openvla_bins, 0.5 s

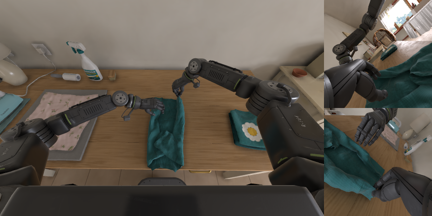R 97 -78 685, 16 58 80, -98 0 20, 0, tips 13 33 105, 18 43 106, 4 39 105, -11 38 103, -23 40 92. L -21 26 607, 43 48 76, -90 33 30, 36, tips 13 -15 104, 18 -63 106, 3 -64 105, -11 -64 102, -23 -65 92. Base. Head 0 54. Camera 1403, 0 -58 -82

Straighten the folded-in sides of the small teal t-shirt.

113 119 128 127 129 121 0 128 128 128 128 128 128 128 128 128 128 128 128 128 128 128 136 134 136 127 132 132 114 128 128 128 128 128 128 128 128 128 128 128 128 128 128 128 128 128 128 128 128
